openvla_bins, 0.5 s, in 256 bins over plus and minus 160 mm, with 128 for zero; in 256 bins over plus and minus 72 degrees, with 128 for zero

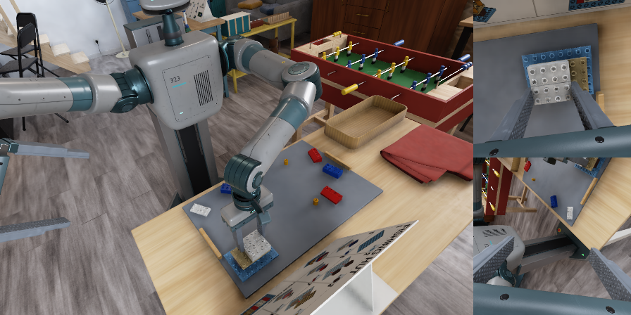R -314 59 506, 42 6 91, -32 94 9, 128. L 41 230 755, 10 75 65, -82 43 -38, 62. Camera 732, -10 -75 -65

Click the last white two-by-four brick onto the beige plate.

128 129 128 128 128 128 255 127 119 120 128 128 128 101
